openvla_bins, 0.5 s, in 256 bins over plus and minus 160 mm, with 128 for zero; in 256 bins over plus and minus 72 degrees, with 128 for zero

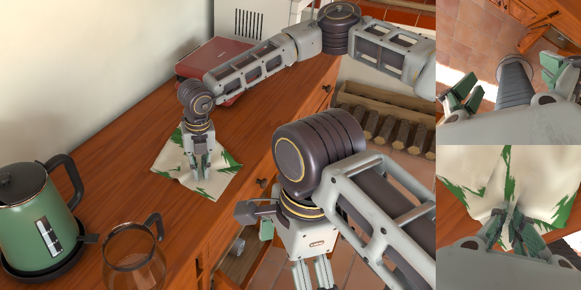R -50 67 1030, 1 78 63, 98 -11 13, 14. L 106 181 543, 0 77 64, -26 -62 74, 112. Camera 732, 0 -77 -64

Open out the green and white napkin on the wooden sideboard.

128 129 129 128 128 128 15 128 128 128 128 128 128 255
